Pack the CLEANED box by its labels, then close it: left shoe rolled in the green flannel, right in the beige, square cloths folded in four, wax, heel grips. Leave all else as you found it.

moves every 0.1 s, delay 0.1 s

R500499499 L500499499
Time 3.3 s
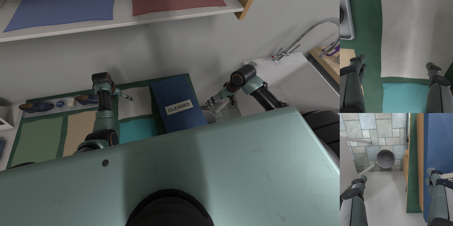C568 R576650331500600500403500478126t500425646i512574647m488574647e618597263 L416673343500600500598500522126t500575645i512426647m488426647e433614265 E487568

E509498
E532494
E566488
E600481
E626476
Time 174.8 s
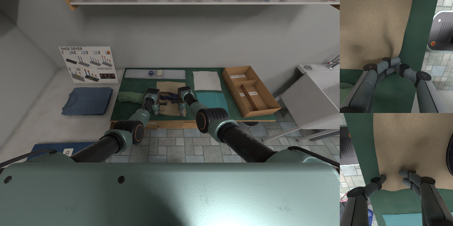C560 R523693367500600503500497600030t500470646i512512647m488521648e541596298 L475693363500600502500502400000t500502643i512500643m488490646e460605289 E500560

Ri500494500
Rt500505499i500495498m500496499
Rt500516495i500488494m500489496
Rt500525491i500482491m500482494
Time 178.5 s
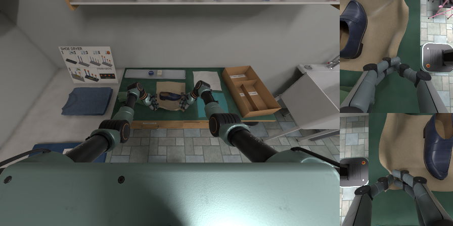C560 R524681371454589500500500600000t500486644i512499646m488501643e555602296 L475681367546589500500500400000t500502643i512500643m488490646e445607290 E500560

hold
hold
hold
hold
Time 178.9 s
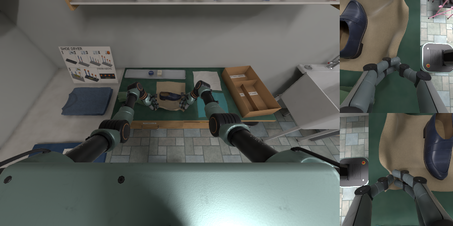C560 R524681371454589500500500600000t500486644i512499646m488501643e555602296 L475681367546589500500500400000t500502643i512500643m488490646e445607290 E500560

hold
hold
hold
hold
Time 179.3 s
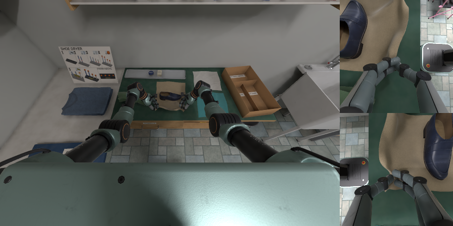C560 R524681371454589500500500600000t500486644i512499646m488501643e555602296 L475681367546589500500500400000t500502643i512500643m488490646e445607290 E500560

hold
hold
hold
hold
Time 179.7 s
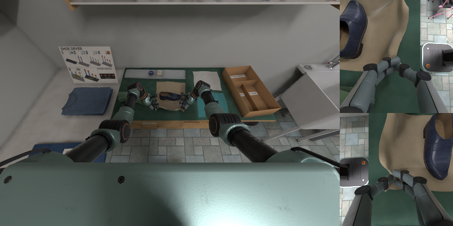C560 R524681371454589500500500600000t500486644i512499646m488501643e555602296 L475681367546589500500500400000t500502643i512500643m488490646e445607290 E500560

hold
hold
hold
hold
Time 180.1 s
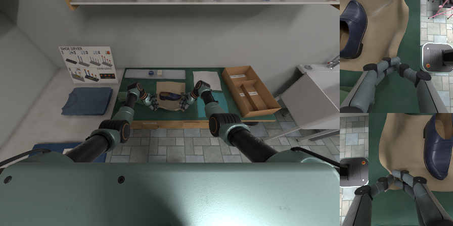C560 R524681371454589500500500600000t500486644i512499646m488501643e555602296 L475681367546589500500500400000t500502643i512500643m488490646e445607290 E500560

hold
hold
hold
hold
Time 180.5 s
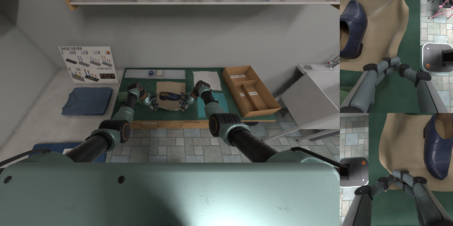C560 R524681371454589500500500600000t500486644i512499646m488501643e555602296 L475681367546589500500500400000t500502643i512500643m488490646e445607290 E500560

hold
hold
hold
hold
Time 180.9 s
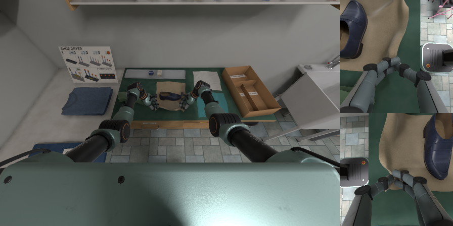C560 R524681371454589500500500600000t500486644i512499646m488501643e555602296 L475681367546589500500500400000t500502643i512500643m488490646e445607290 E500560

hold
hold
hold
hold
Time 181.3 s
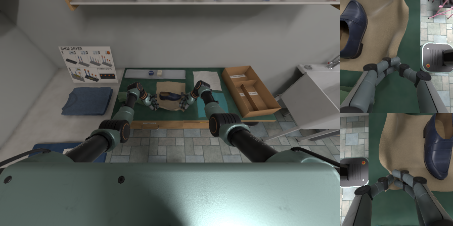C560 R524681371454589500500500600000t500486644i512499646m488501643e555602296 L475681367546589500500500400000t500502643i512500643m488490646e445607290 E500560

hold
hold
hold
hold
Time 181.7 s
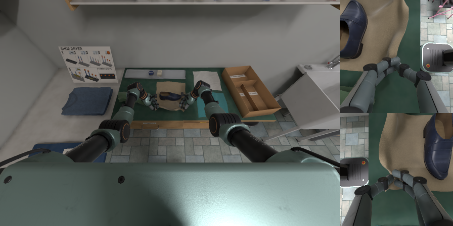C560 R524681371454589500500500600000t500486644i512499646m488501643e555602296 L475681367546589500500500400000t500502643i512500643m488490646e445607290 E500560

hold
hold
hold
hold
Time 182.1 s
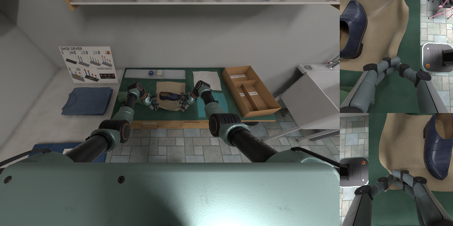C560 R524681371454589500500500600000t500486644i512499646m488501643e555602296 L475681367546589500500500400000t500502643i512500643m488490646e445607290 E500560

hold
hold
hold
hold
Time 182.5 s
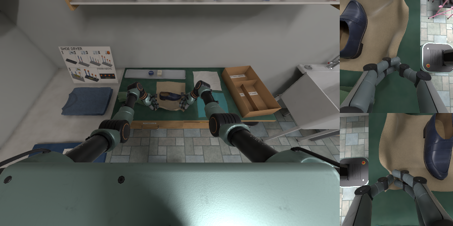C560 R524681371454589500500500600000t500486644i512499646m488501643e555602296 L475681367546589500500500400000t500502643i512500643m488490646e445607290 E500560

hold
hold
hold
hold
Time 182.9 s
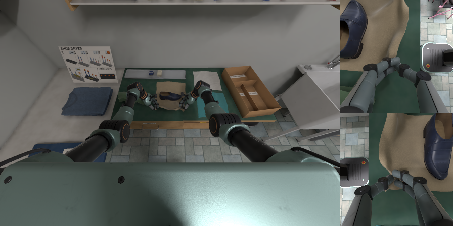C560 R524681371454589500500500600000t500486644i512499646m488501643e555602296 L475681367546589500500500400000t500502643i512500643m488490646e445607290 E500560

hold
hold
hold
hold
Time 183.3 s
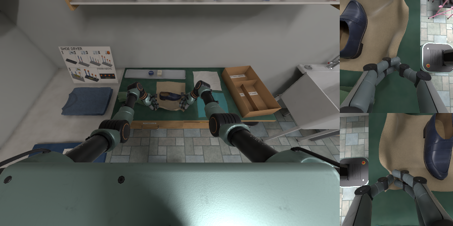C560 R524681371454589500500500600000t500486644i512499646m488501643e555602296 L475681367546589500500500400000t500502643i512500643m488490646e445607290 E500560

hold
hold
hold
hold
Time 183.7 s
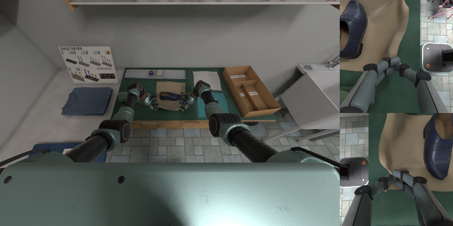C560 R524681371454589500500500600000t500486644i512499646m488501643e555602296 L475681367546589500500500400000t500502643i512500643m488490646e445607290 E500560

hold
hold
hold
hold
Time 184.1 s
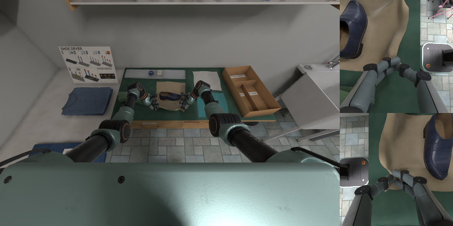C560 R524681371454589500500500600000t500486644i512499646m488501643e555602296 L475681367546589500500500400000t500502643i512500643m488490646e445607290 E500560

hold
hold
hold
hold
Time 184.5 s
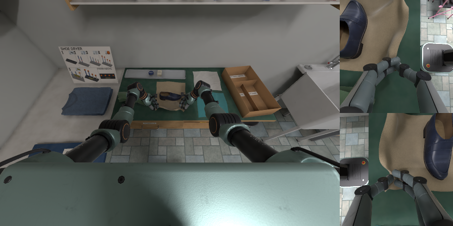C560 R524681371454589500500500600000t500486644i512499646m488501643e555602296 L475681367546589500500500400000t500502643i512500643m488490646e445607290 E500560

hold
hold
hold
R500498497 L500499497 B501500500
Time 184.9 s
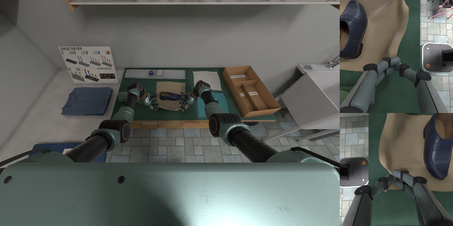C560 R524681371454589500500500600000t500486644i512499646m488501643e555602296 L475681367546589500500500400000t500502643i512500643m488490646e445607290 E500560

R500498496 L500499496 B502500500
R500499495 L501499495 B504500500
R500499494 L501499494 B505500500
R500499493 L500499493 B506500500
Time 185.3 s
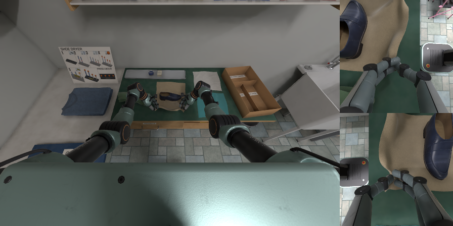C560 R524681370454589500500500600000t500486644i512499646m488501643e555603294 L475681367546589500500500400000t500502643i512500643m488490646e446607289 E500560

R500499492 L500499492 B507500500
R500499490 L500498491 B508500500
R500498489 L500499489 B509500500
R500499488 L500499488 B510500500
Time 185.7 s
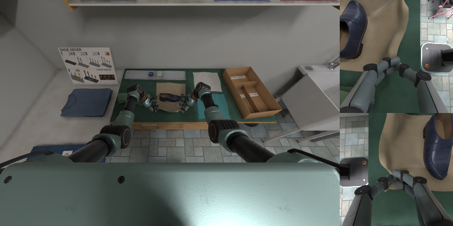C560 R524681367454589500500500600000t500486644i512499646m488501643e555606290 L475681363546589500500500400000t500502643i512500643m488490646e446610285 E500560

R500499487 L500499487 B511500500
R500499486 L500499487 B512500500
R500499486 L500499486 B513500500
R500499485 L500500485 B514500500
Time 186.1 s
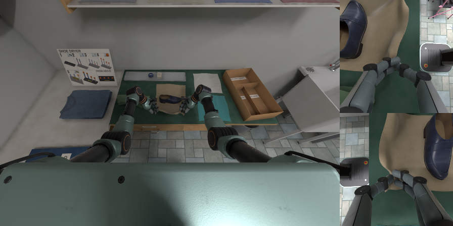C560 R524681362454589500500500600000t500486644i512499646m488501643e555611284 L475681359546589500500500400000t500502643i512500643m488490646e446614280 E500560

R500499484 L500499485 B515500500
R500499484 L500499484 B515500500
R500499483 L501499482 B516500501
R500499482 L501499482 B516500501
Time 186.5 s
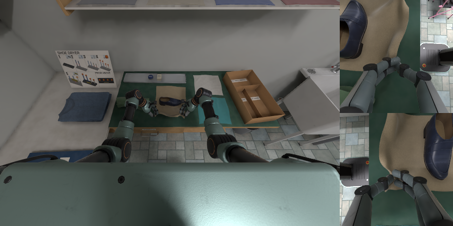C560 R524681356454589500500500600000t500486644i512499646m488501643e554615277 L475681353546589500501500400000t500502643i512500643m488490646e446617273 E500560

R500499481 L500499482 B517500500
R500499481 L500499482 B518500500
R500499481 L500499481 B518500500
R500500482 L500500481 B518500500
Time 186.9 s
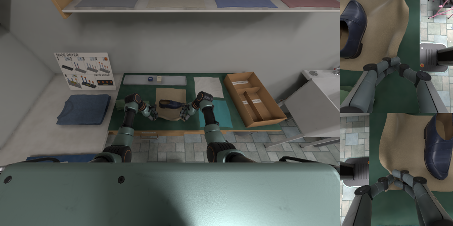C560 R524681349454589500500500600000t500486644i512499646m488501643e554619270 L475681346546589500500500400000t500502643i512500643m488490646e447621266 E500560

R500500481 L500500480 B518500500
R500499480 L500499480 B518500500
R500499481 L500499482 B518500500
R500499481 L500499481 B518500500
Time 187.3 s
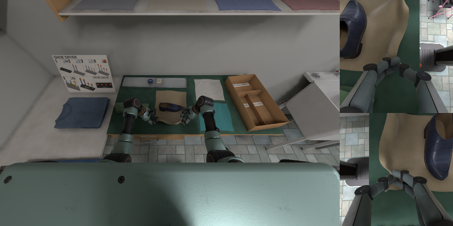C560 R524681341454589500500500600000t500486644i512499646m488501643e553622262 L475681338546589500500500400000t500502643i512500643m488490646e447623258 E500560

R500499481 L500499481 B518500500
R500499482 L500499482 B517500500
R500499482 L500499482 B517500500
R500499482 L500499482 B517500500
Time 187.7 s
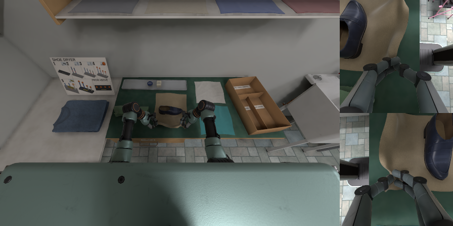C560 R524681334454589500500500600000t500486644i512499646m488501643e552624254 L475680331546589500500500400000t500502643i512500643m488490646e448625251 E500560

R500499483 L500500483 B516500500
R500499483 L500499483 B516500501
R500500484 L500499484 B516500501
R500500485 L500499485 B514500500
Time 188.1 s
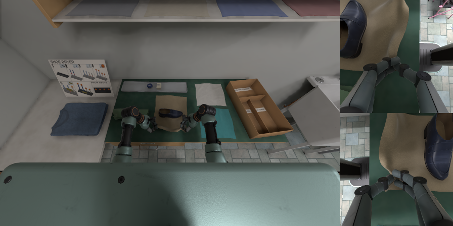C560 R524681328454589500500500600000t500486644i512499646m488502643e552625248 L475681324546589500500500400000t500502643i512500643m488490646e448626245 E500560

R500499486 L500500486 B513500500
R500499486 L501499486 B513500500
R500499487 L501499487 B512500500
R500500488 L500499489 B511500500
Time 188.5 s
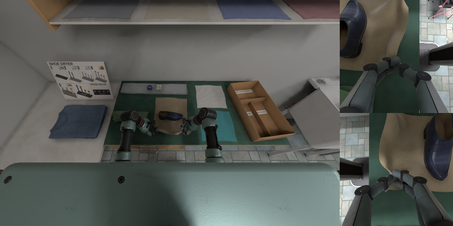C560 R524681322454589500500500600000t500486644i512499646m488502643e551626243 L475680319546589500500500400000t500502643i512500643m488490646e449626239 E500560

R500499490 L500500490 B509500500
R500499490 L500499490 B509500500
R500499492 L500499491 B508500500
R500499493 L500499492 B507500500
